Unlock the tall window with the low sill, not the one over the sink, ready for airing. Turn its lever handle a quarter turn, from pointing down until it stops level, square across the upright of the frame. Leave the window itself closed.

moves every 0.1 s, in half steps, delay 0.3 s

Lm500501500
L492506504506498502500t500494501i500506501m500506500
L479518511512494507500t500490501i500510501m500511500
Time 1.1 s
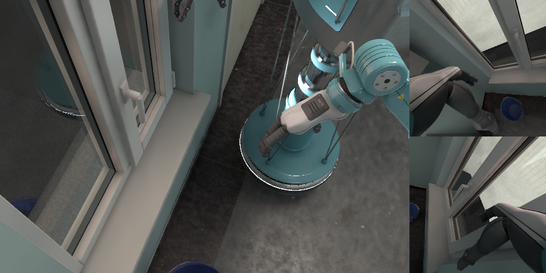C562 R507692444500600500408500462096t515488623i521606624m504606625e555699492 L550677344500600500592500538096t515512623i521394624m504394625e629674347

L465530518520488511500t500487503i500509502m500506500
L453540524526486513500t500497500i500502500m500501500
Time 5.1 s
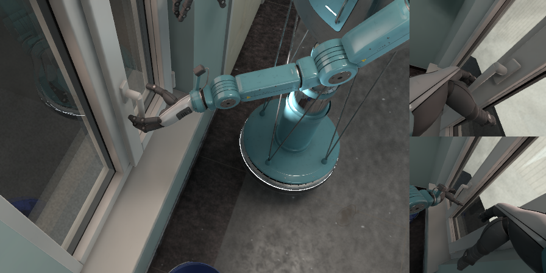C562 R507692444500600500408500462096t515488623i521606624m504606625e555699491 L468730397413521545541477589082t515502625i521405625m504405625e589701410

L513492528519498495500e519512505
L512488530531496494500e518512499
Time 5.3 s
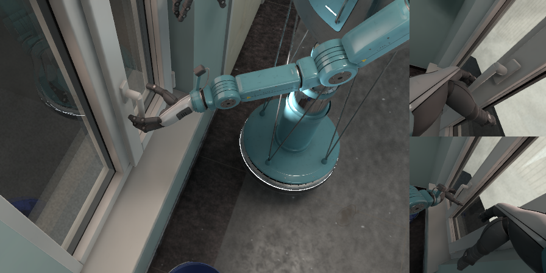C562 R507692444500600500408500462096t515488623i521606624m504606625e555699491 L469730397413520545541477588082t515502625i521405625m504405625e590701410

L513484536537496491500e517510498
L514482544540498491500i499508502m499507501e515510497
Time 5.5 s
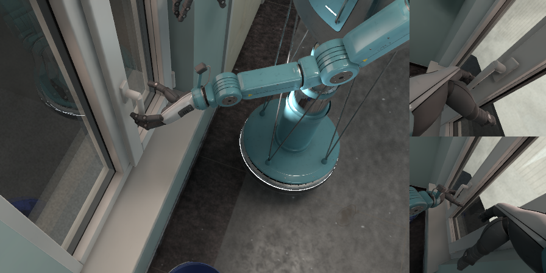C562 R506692444500600500408500462096t515488623i521606624m504606625e555699491 L470730399413520546540473588084t515502625i521403625m504404625e591702412

L512476543541496489500i498510503m499509501e509506495
L509472540540494488500i498512503m498510501e506502492
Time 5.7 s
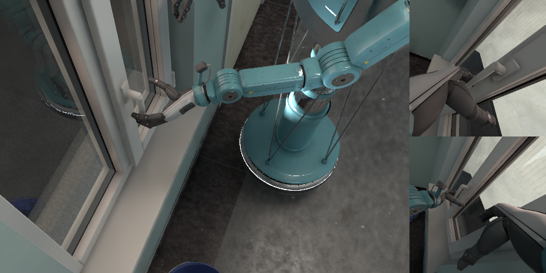C562 R506693443500600500408500462096t515488623i521606624m504606625e555699492 L471728401413516546538462584089t515502625i522398624m505398625e593703411

L507468539540494488500i498514503m498510501e500498490
L505464539540494488500i497515502m499510500e496496486
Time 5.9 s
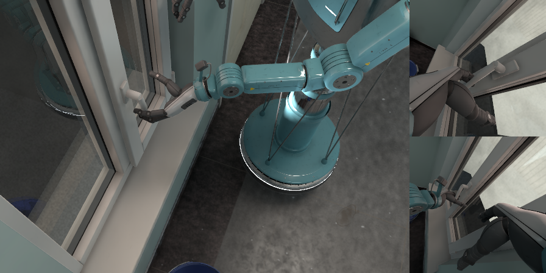C562 R506693443500600500408500462096t515488623i521606624m504606625e555699492 L472726404413513548535449578089t515502625i523397624m505399625e594704410

L503460538540494488500i497515502m499509500e491492480
L501456534538496487500i497516502m499508500e486488476
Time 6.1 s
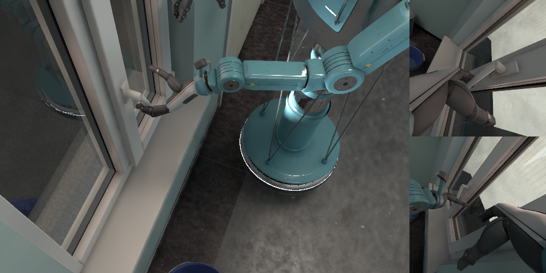C562 R506692443500600500408500462096t515488623i521606624m504606625e555699492 L472724406412510547531437571088t515502625i522398624m504401625e595704408

L499454530538496487500i498515502e483484474
L498450529538496487500i498515502e478482483
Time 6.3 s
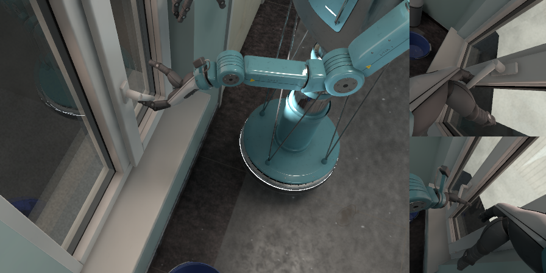C562 R506693443500600500408500462096t515488623i521606624m504606625e555699492 L473721408411508546526427563085t515502625i522400624m504404625e595704406

L495448526538496487500i498515502m500504500e475482496
L493444522538496487500i498516502e472480503
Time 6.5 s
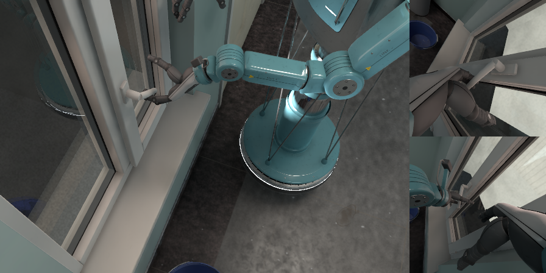C562 R506692443500600500408500462096t515488623i521606624m504606625e555699492 L473717410411507545520418553083t515502625i521401624m503406625e594703403

L489442520536496487500m501502500e469476494
L489442517531498489500i498517502e468474485
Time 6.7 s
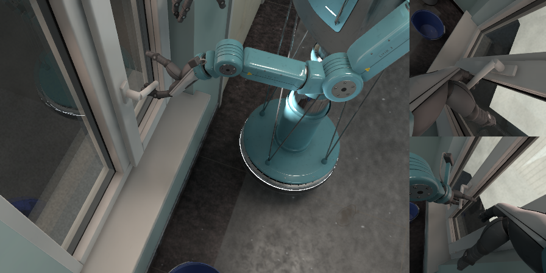C562 R506692443500600500408500462096t515488623i521606624m504606625e555699492 L473714411410506544514410542083t515502625i521402624m503407625e592701400

L489442514522498495500m501500500e473476486
L489444514514500498500i499518503
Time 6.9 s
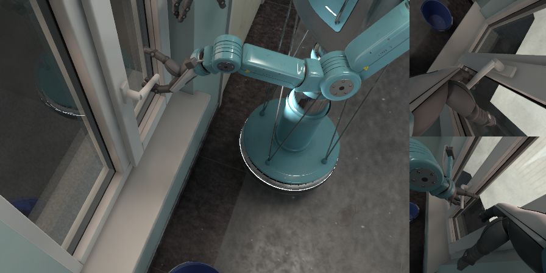C562 R506692443500600500408500462096t515488623i521606624m504606625e555699492 L473710411410506542508405530082t515502625i521402624m503408625e590700400

L492450514i500519503m500497500
L490458513i500520503m500496500
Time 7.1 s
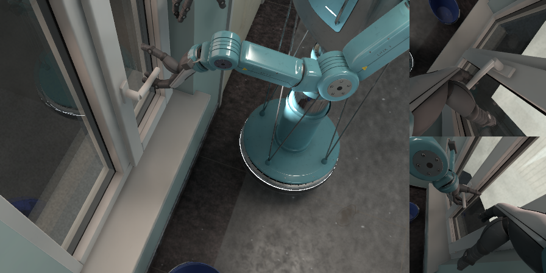C562 R506692443500600500408500462096t515488623i521606624m504606625e555699491 L472706412409507541502402519082t515502625i520402624m504409625e586697398

L490466513
L490470510501500506500i500522502
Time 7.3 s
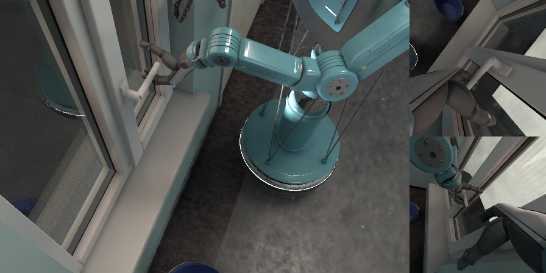C562 R506692443500600500408500462096t515488623i521606624m504606625e555699491 L472704412409507542500401517083t515502625i520401624m504409625e585696397

Li501522502
Li501523502
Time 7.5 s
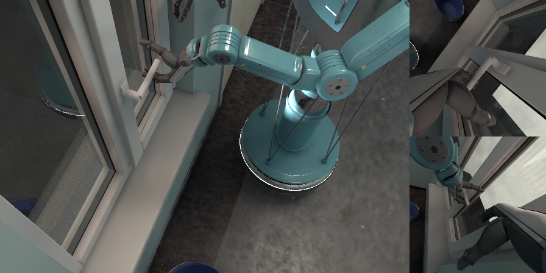C562 R506692443500600500408500462096t515488623i521606624m504606625e555699491 L472703412409507542500401517084t515502625i520401625m504406625e585696397

hold
L491470511i501522502
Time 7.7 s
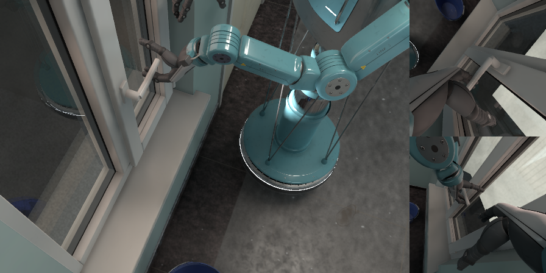C562 R506692443500600500408500462096t515488623i521606624m504606625e555699491 L472702412409507541499401516083t515502625i520403625m504405625e585696397

L490468510i501523502
L490466510
L490464510
L490462510i501524502
hold
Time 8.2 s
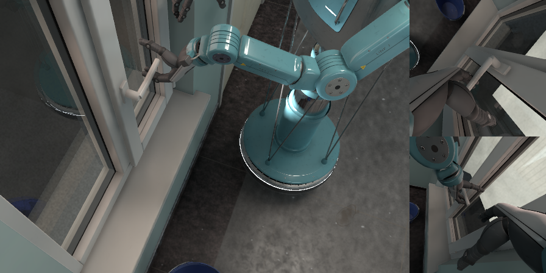C562 R506692443500600500408500462096t515488623i521606624m504606625e555699491 L473702412409507541499401516083t515502625i521403625m504405625e585696397

L490462510
Li500525502
Li500526502
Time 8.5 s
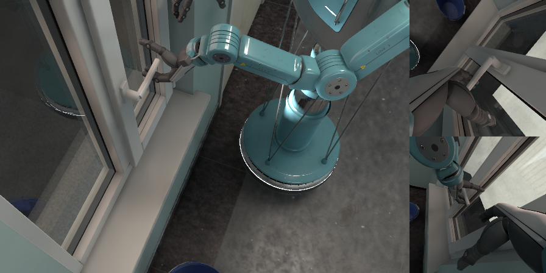C562 R506692443500600500408500462096t515488623i521606624m504606625e555699491 L473702412409507541499401516084t515502625i521402625m504405625e585696397

hold
L489464511t500503500i501523504m500496500
L486478512t500509499i501520505m500490500
L484496513t500510498i501519505m500489500
L482516514i501516504
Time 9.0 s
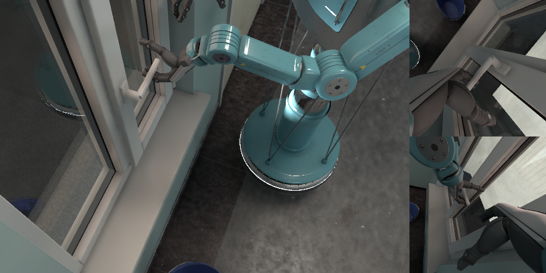C562 R506692443500600500408500462096t515488623i521606624m504606625e555699491 L473702412409507541499401515084t515502625i521402625m504405625e585696397

L482528514i500513502m500497500
L501526506t500501500i500506501
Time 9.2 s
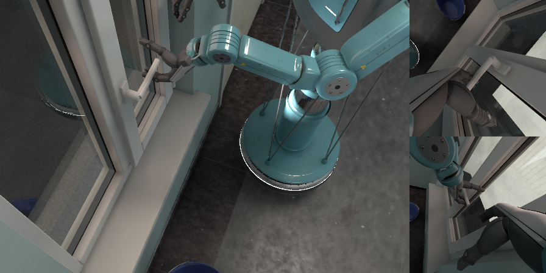C562 R507692443500600500408500462096t515488623i521606624m504606625e555699491 L473703412409507541499401516094t515508624i522400626m504399625e585696398

L533522490i499497499
L562510473i499484497
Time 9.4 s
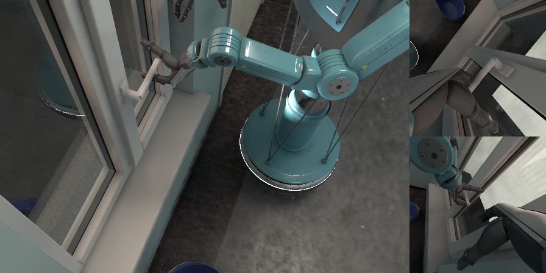C562 R507692443500600500408500462096t515488623i521606624m504606625e555699491 L472705412409506541500401516096t515511623i522407628m504394625e585696398

L579502468i499483496e569534468
L586498469i500486496e574532464
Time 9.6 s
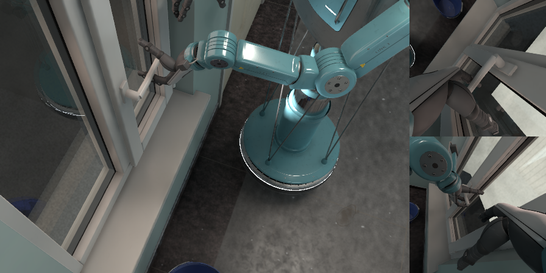C562 R506692444500600500408500462096t515488623i521606624m504606625e555699492 L471708414409505542502401516094t515513623i522414629m504394625e586697399

L585496470
L575496473
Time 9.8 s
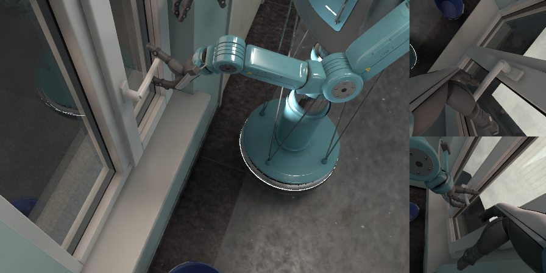C562 R507692443500600500408500462096t515488623i521606624m504606625e555699492 L478710411409505541502401516096t515512623i522409628m504394625e592701397

L561498477
L542498485
